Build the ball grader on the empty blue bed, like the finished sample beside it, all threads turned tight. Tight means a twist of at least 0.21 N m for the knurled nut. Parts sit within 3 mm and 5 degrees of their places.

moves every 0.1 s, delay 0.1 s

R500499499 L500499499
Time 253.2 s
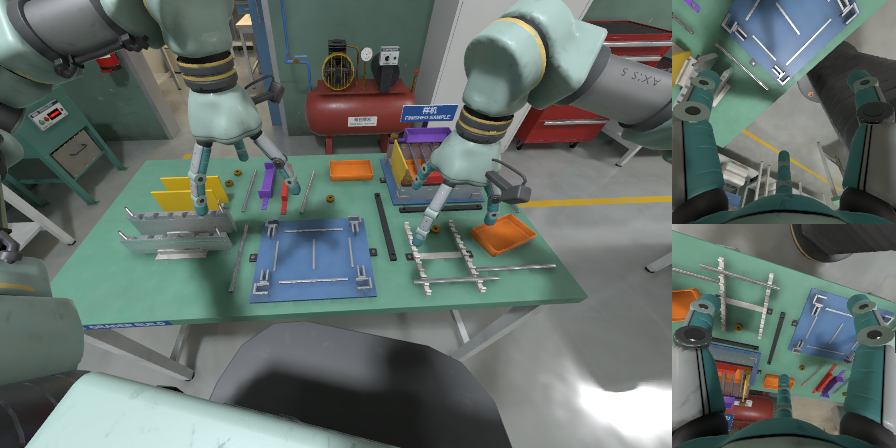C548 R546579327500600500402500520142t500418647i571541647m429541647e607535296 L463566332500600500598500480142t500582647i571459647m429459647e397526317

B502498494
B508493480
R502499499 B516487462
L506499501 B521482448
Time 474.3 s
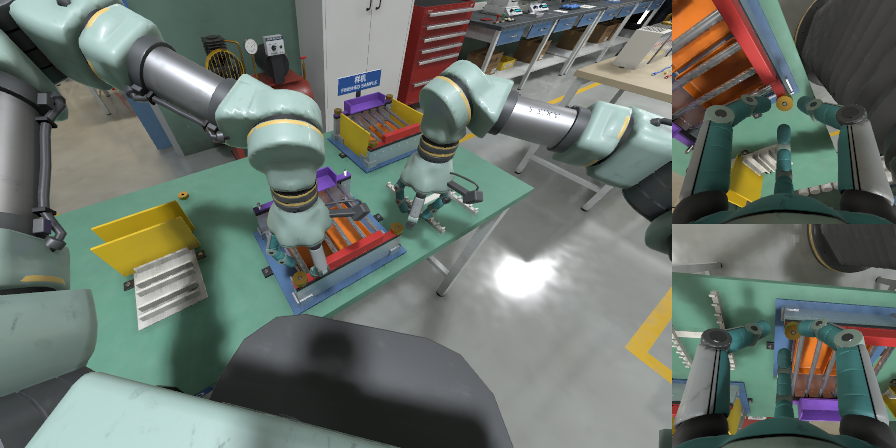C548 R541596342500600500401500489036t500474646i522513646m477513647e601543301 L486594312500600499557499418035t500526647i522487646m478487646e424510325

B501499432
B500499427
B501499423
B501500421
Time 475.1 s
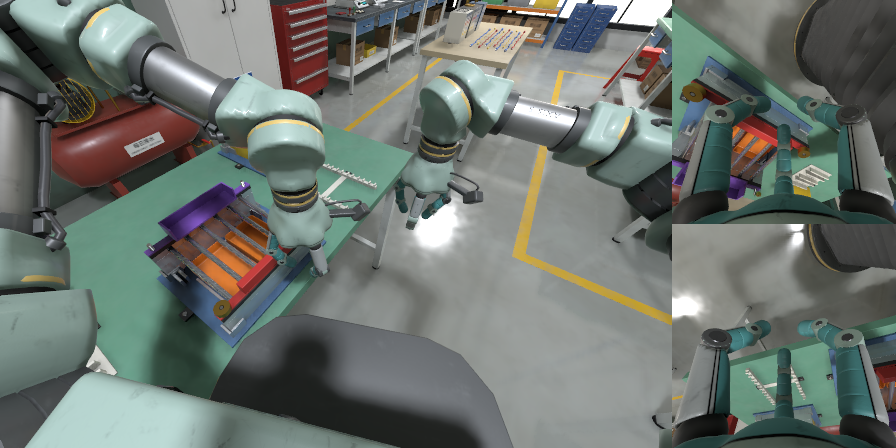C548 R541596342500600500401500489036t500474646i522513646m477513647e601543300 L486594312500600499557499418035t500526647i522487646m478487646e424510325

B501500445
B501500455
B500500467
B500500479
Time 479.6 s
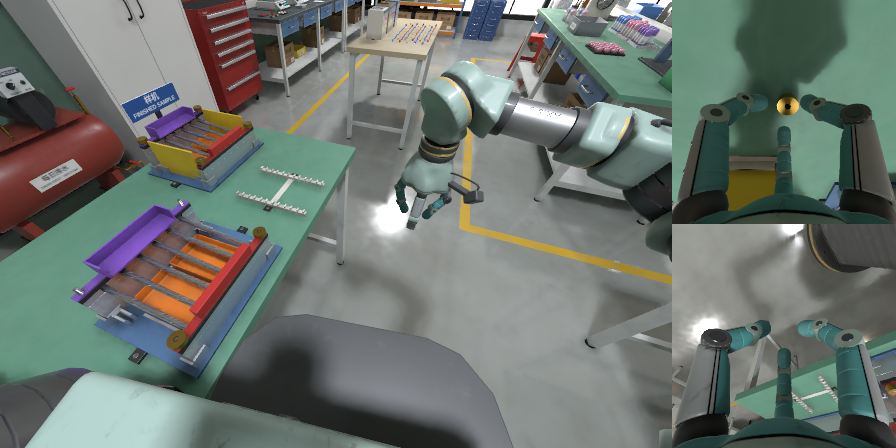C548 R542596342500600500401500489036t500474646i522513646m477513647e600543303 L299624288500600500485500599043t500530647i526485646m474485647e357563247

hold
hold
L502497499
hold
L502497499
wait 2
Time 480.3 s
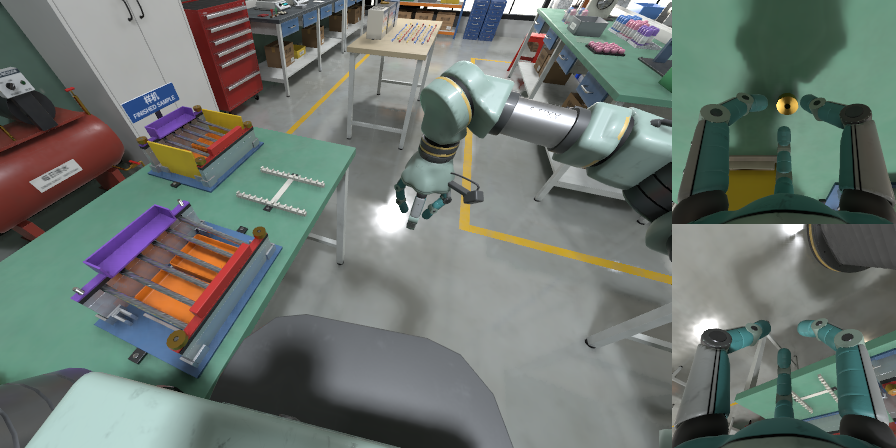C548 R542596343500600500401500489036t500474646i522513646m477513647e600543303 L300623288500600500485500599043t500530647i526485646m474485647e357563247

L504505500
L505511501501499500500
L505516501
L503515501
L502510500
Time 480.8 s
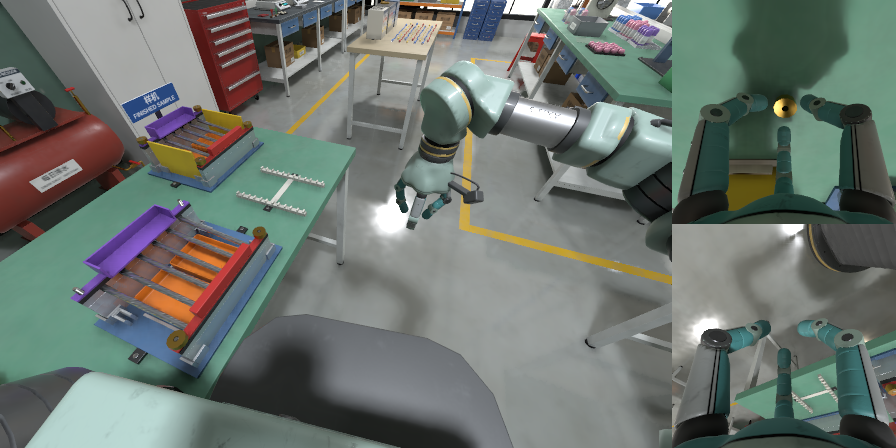C548 R542596343500600500401500489036t500474646i522513646m477513647e600543303 L301628289500600500484500599043t500530647i526485646m474485647e357565246

L501504499500500500500
hold
Lt500496500i497502500m504502500
Lt500488500i491505500m510506500
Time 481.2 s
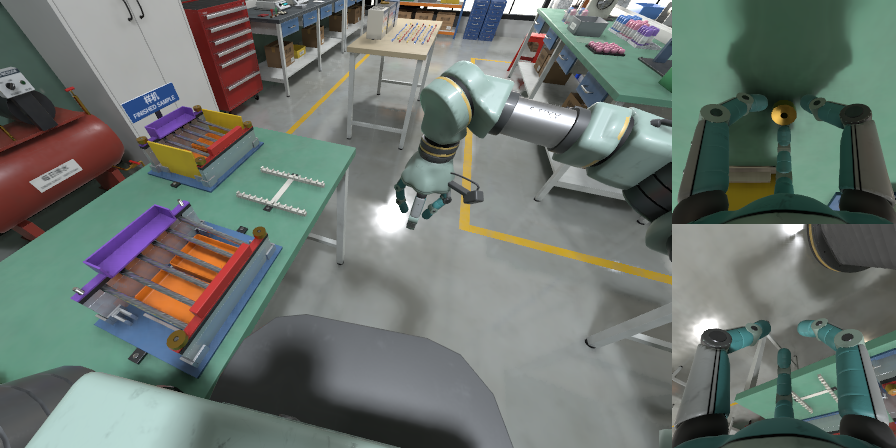C548 R542596342500600500401500489036t500474646i522513646m477513647e600543303 L301630289500600500484500599043t500530647i526485646m474485647e357566247

Li491505500
Lt500497499i496502499m504502498
Lt500491495i488507494m513507493
Lt500485492i481511489m520511488
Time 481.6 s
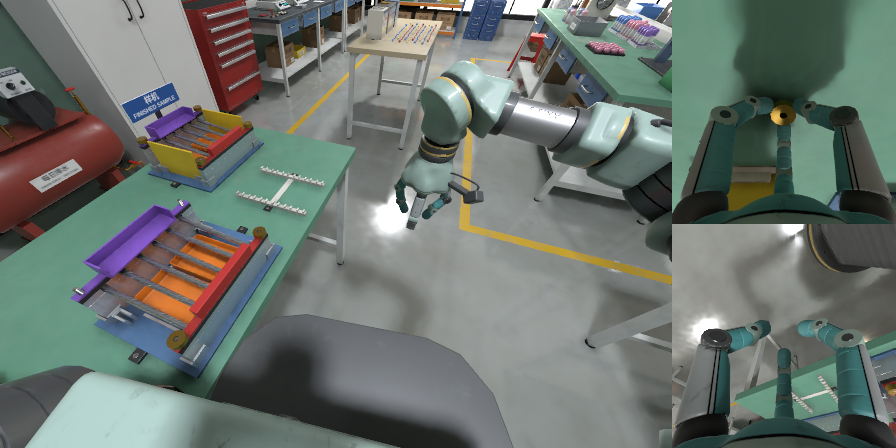C548 R542596342500600500401500489036t500474646i522513646m477513647e600543303 L301630289500600500484500599027t500521647i519489646m482490647e357566247

Lt500480490i476514485m524514485
Lt500479489i475514484m525515484
Li475515484
Lt500484493i482511490m518511490
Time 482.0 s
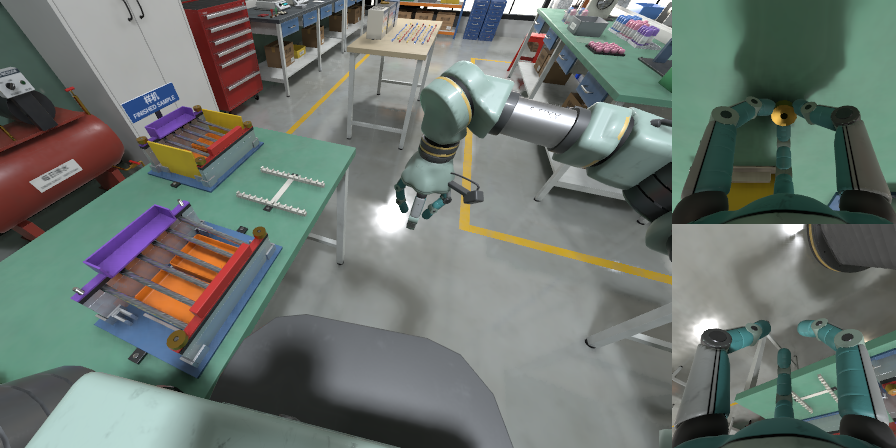C548 R542596342500600500401500489036t500474646i522513646m477513647e600543303 L301630289500600500484500599022t500519645i517490645m484491645e357566247

Lt500486493i484511491m516511491
hold
Lt500485493
R501493499 L501492499
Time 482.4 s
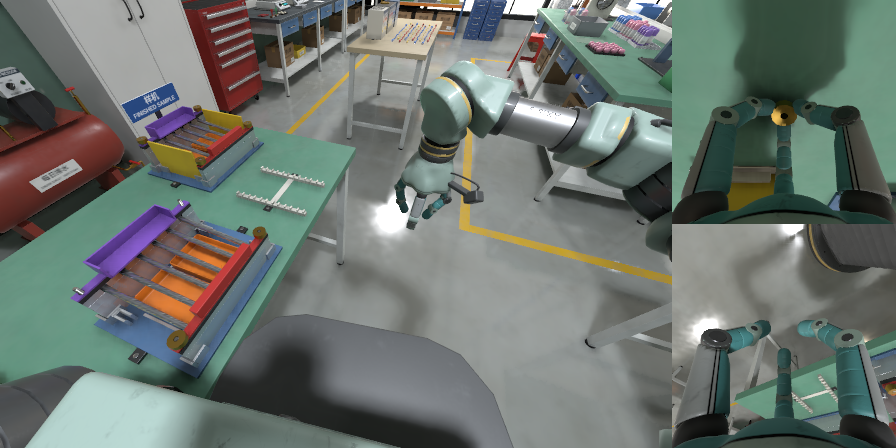C548 R542596342500600500401500489036t500474646i522513646m477513647e600543303 L301630289500600500484500599023t500520646i517490645m484491645e357566247

R501483499 L501482499
R501475499 L501473499
R501471498 L502470499
R501476498 L502475498t500484492i482512489m518512489
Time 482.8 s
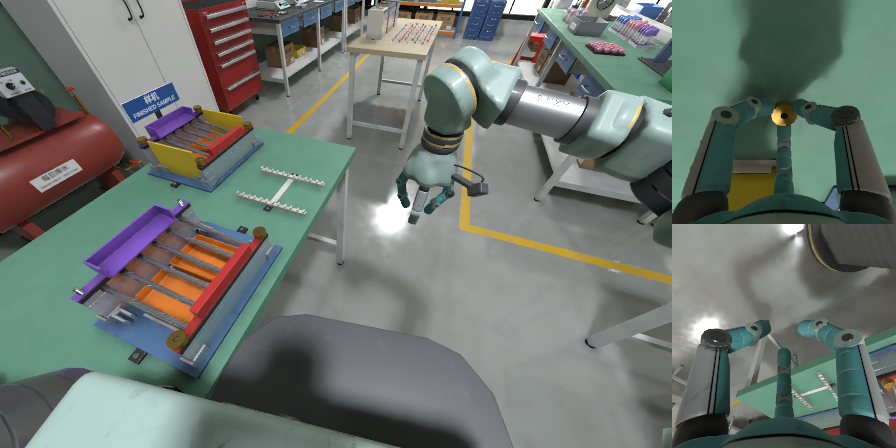C548 R542591343500600500401500489036t500474646i522513646m477513647e600540303 L301624289500600500484500599023t500520646i517490645m484491645e357564246

L502484499t500482491i480514487m521514487
L501492499t500480489i477515485m523515485
Lt500478489i476516484m524516484
hold
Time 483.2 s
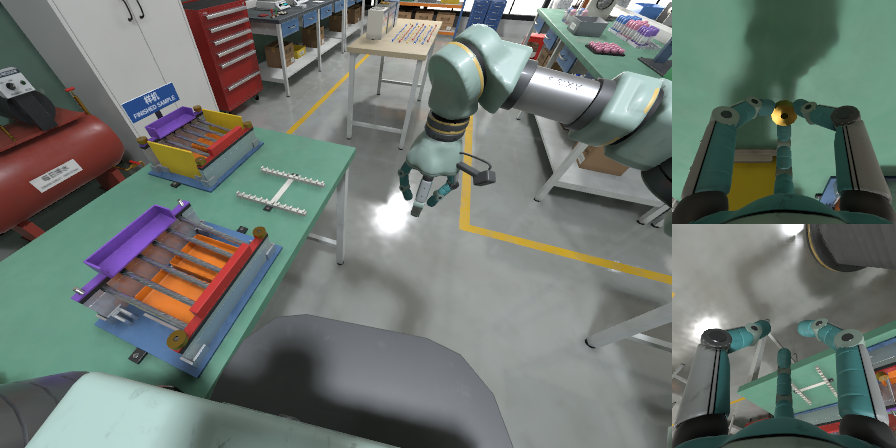C548 R542587343500600500401500489036t500474646i522513646m477513647e600536302 L301620289500600500484500599022t500520646i517490645m484491645e357561246

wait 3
L501498498
hold
hold
L501498498 B500500504
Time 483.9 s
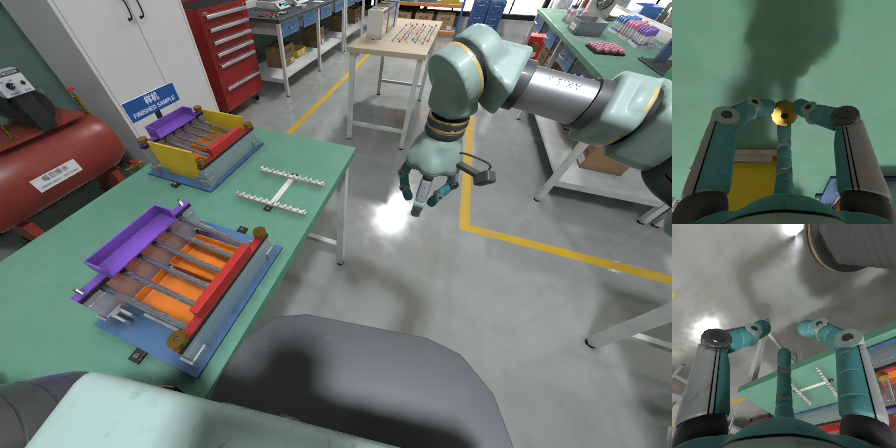C548 R542587342500600500401500489036t500474646i522513646m477513647e600536302 L301620289500600500484500599022t500520646i517490645m484491645e357561246

B500501518
B500502536
R500498498 B501503551
Lt500478488i477517484m523516484 B501504560
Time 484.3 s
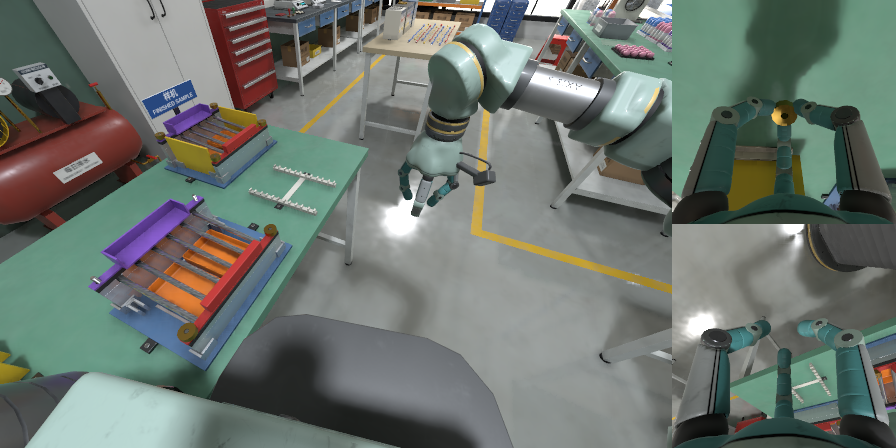C548 R542587342500600500401500489036t500474646i522513646m477513647e599536302 L300620289500600500484500599022t500520646i517490645m484491645e356561246

Lt500480490i480515487m520515487 B500504562
Lt500484492i485512491m515512491 B500504557
B500503545
B500502528
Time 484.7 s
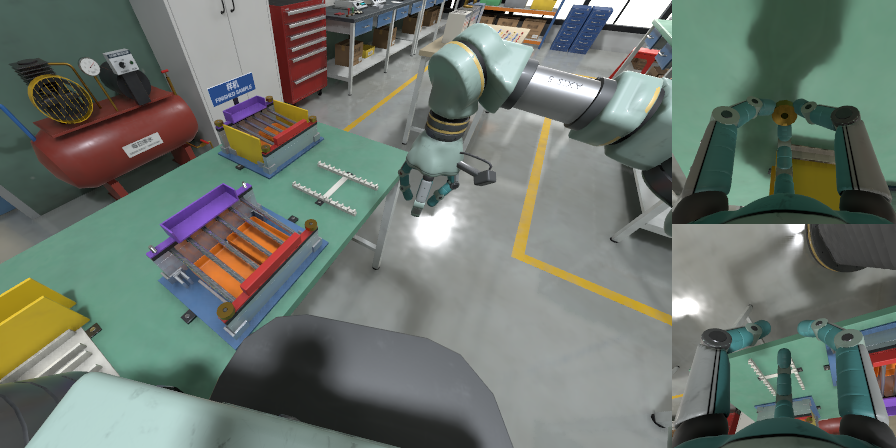C548 R542586342500600500401500489036t500474646i522513646m477513647e600536302 L301620289500600500484500599023t500520646i517491645m483491645e357561245

Lt500482491i482514489m518513489 B500500513
Lt500480489i480516486m521515486 B500499515
Lt500478488i477517484m523516484 B498497530
B497496548
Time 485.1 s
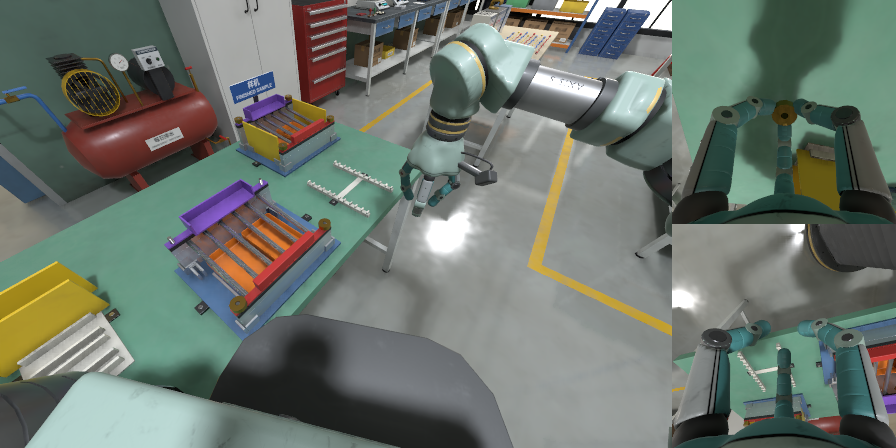C548 R542587342500600500401500490036t500474646i522513646m477513647e600536302 L301619289500600500484500599022t500520646i517491645m484492645e356561245

Li479516485m521515485 B496495559
Lt500484492i485512491m515512491 B496495563
B497495559
B498496548
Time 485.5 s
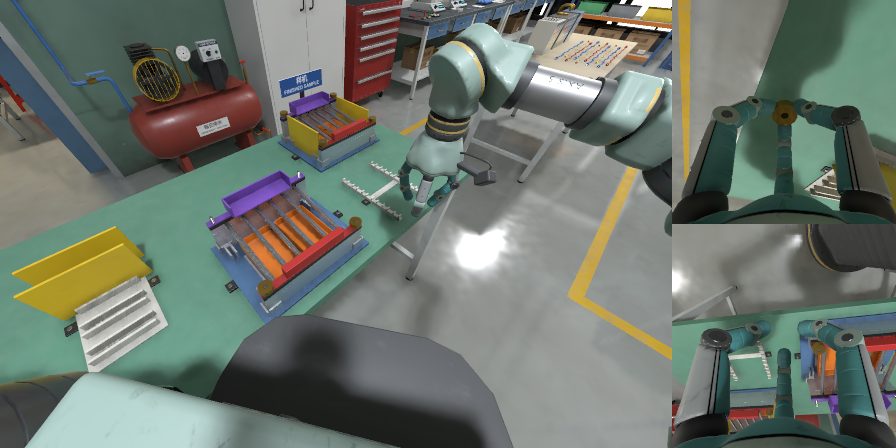C548 R542586342500600500401500489036t500474646i522513646m477513647e600536303 L301620289500600500484500599023t500520646i517491645m484492645e357561246

Lm515512491 B498498532
B499499516
B500500513
B500500526
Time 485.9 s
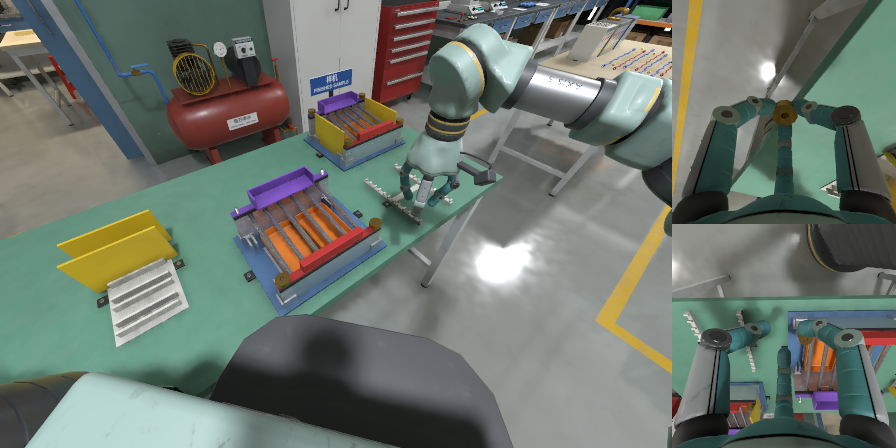C548 R542587343500600500401500489036t500474646i522513646m477513647e600536302 L301620289500600500485500599023t500520646i517491645m483492645e357561246

B500500544
B500500557
Li486513491 B500501562
B499501561
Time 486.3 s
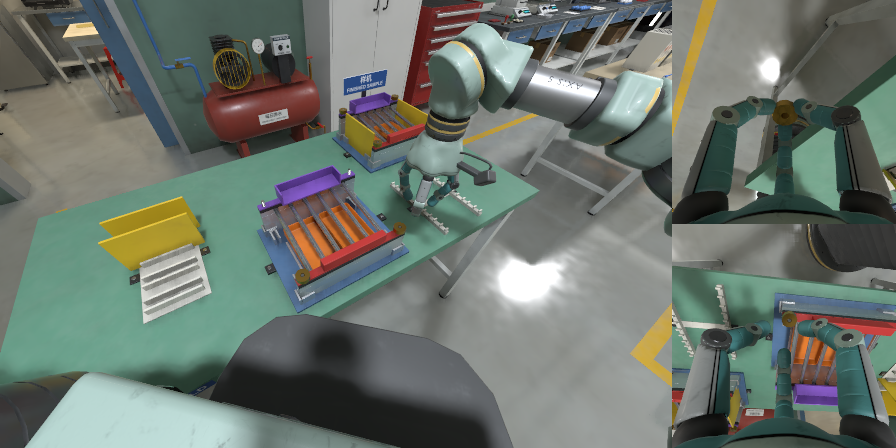C548 R542587342500600500401500489036t500474646i522513646m477513647e600536302 L301620289500600500484500599023t500520646i517491645m483492645e357561245

B499500552
B500500538
Lt500481491i483514489m517513490 B500500520
Lt500479489i480515487m520514487 B501500512
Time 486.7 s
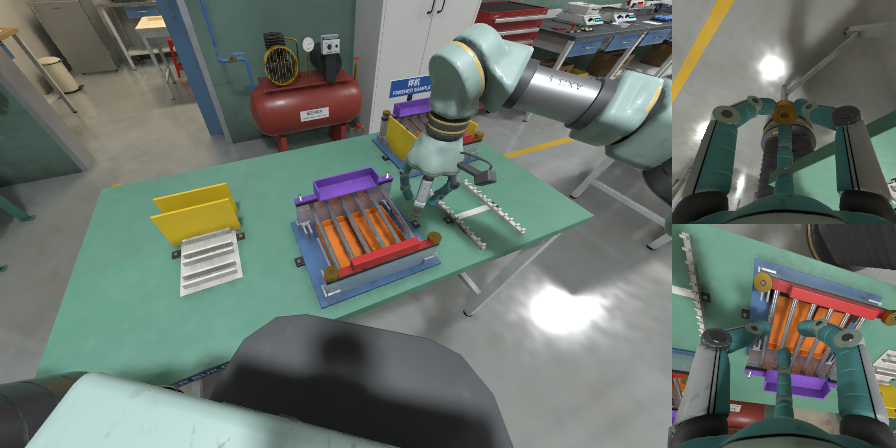C548 R543586343500600500401500489036t500474646i522513646m477513647e600536303 L301620289500600500484500599023t500520646i517492645m483492645e357561246

Lt500477487i478516484m522516484 B502501520
Li478517484 B504503538
B505504554
Lt500481490i482514488m517514489 B507504562
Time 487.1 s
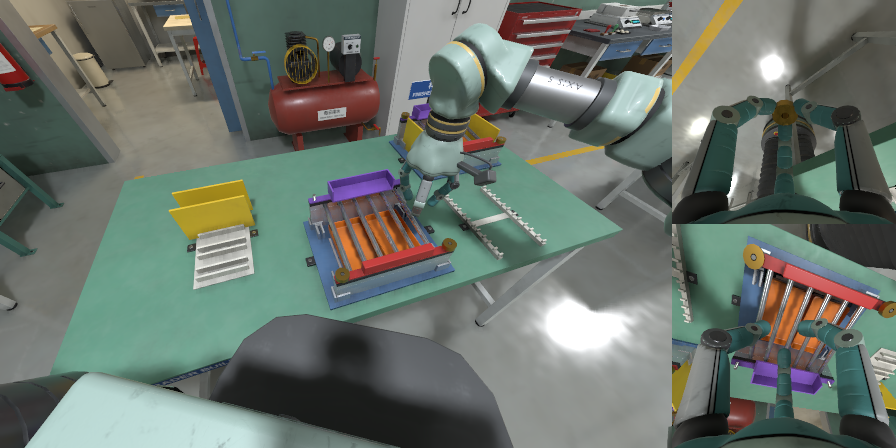C548 R542587342500600500401500489036t500474646i522513646m477513647e599536302 L300620289500600500484500599022t500520646i517492645m484492645e356561246

Lt500484492i486512491m514512492 B507504562
Lt500483492 B506503556
B504502544
Lt500481490i484514489m517513489 B502501527
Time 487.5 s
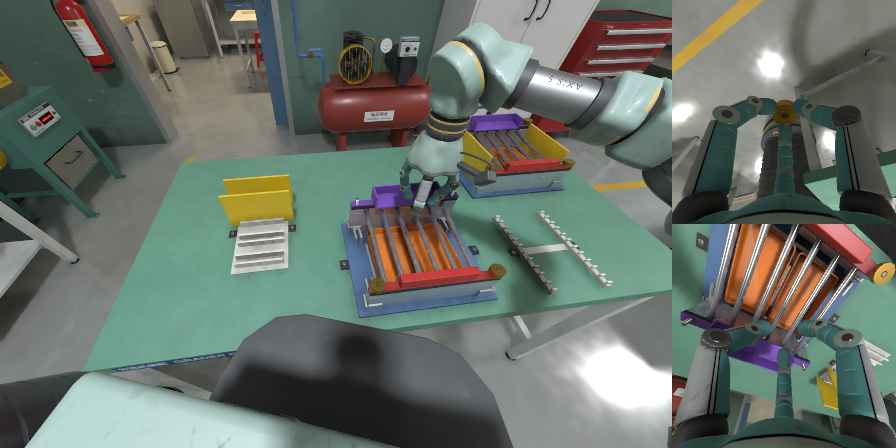C548 R542587342500600500401500489036t500474646i522513646m477513647e602536300 L301620289500600500484500599023t500521646i517492645m483492646e357561247

Lt500478489i481515487m520515487 B501501513
Lt500476487i478517484m523516484 B503501515
Lm522516484 B507502531
Lt500479489i482515488m518514488 B511502548
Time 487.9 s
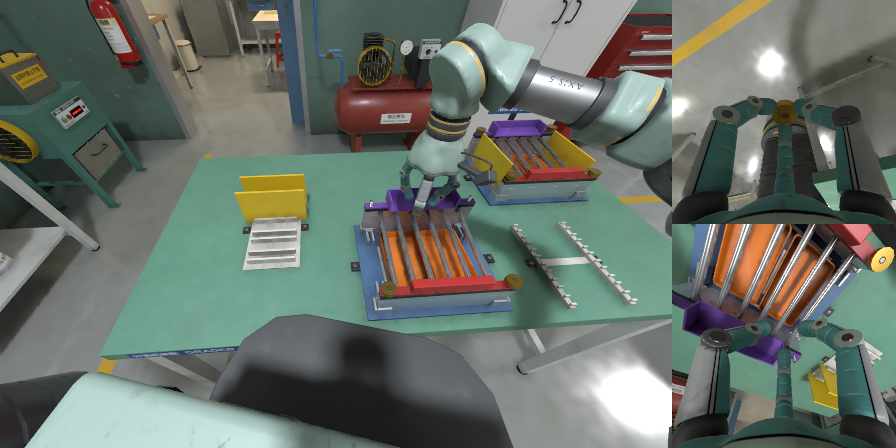C548 R542586343500600500401500490036t500474646i522513646m477513647e601536301 L301619289500600500484500599022t500521646i517492645m484492646e357561247

Lt500480490 B513503559
Lt500479489 B513503563
B512503559
Lt500478488i481515487m519514487 B510502548
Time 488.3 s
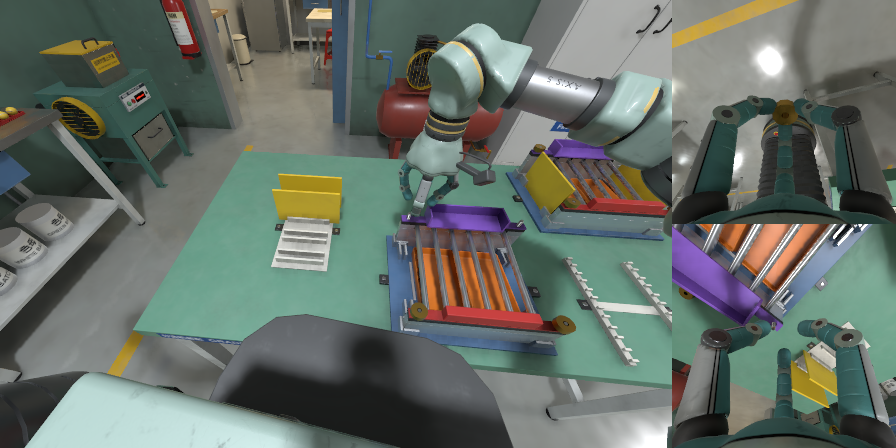C548 R542587342500600499401500489036t500474646i522513646m477513647e601536299 L301620289500600500484500599022t500521646i517492645m484493645e357561248

Lt500476487i478516485m522516485 B507502533
B503501515
hold
Lt500477488
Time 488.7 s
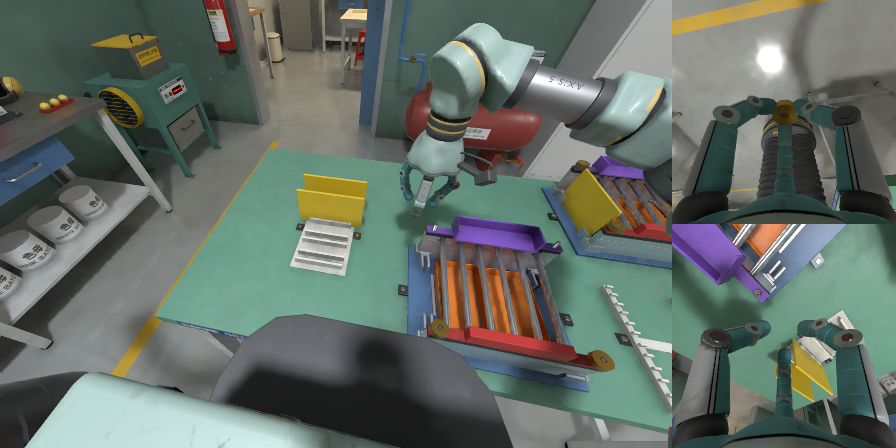C548 R542587342500600500401500489036t500474646i522513646m477513647e600536302 L301620289500600500484500599022t500521646i517492645m484492645e357561245

hold
hold
hold
R514500503500499500500t500496500i503501500m497501500
